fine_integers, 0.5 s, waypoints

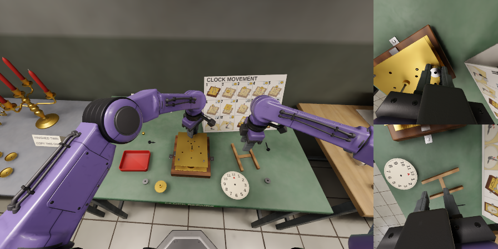R 479 -249 147, 0 0 -100, 100 -6 0, 34. L 577 -29 94, 0 0 -100, 74 -68 0, 23. Base. Head 0 50. Camera 127 -1 696, 64 0 -77, 0 -100 0
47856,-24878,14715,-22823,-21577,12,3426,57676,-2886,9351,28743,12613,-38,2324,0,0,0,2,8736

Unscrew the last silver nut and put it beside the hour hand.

47864,-24842,14721,-22795,-21610,6,3426,57690,-2794,9322,28016,14165,-33,48,-8,-1,2,-2,8734
